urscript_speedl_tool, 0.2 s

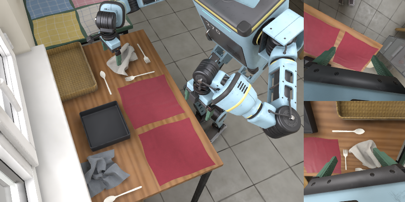R -185 1001 946, 0 100 0, -60 0 80, 110. L 182 948 622, 0 100 0, 60 0 -80, 110. Base. Camera 1148, 0 83 56, 100 0 0

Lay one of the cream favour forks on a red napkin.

speedl(in_tool([0.000, 0.000, 0.000, 0.00, 0.00, 0.00]), a=5) # right
rq_move(0) # right
speedl(in_tool([0.000, 0.000, 0.000, 0.00, 0.00, 0.00]), a=5) # left
rq_move(0) # left
set_base([0.069, 0.143, -0.39])
